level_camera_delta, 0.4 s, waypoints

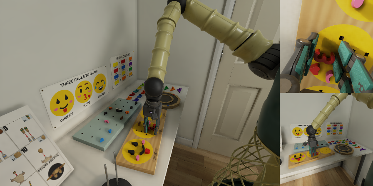R 61 462 544, -1 100 1, -96 -1 28, 38. Base. Camera 510, 0 43 90, 100 0 0

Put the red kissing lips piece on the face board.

R500503500500500500490 B500500500
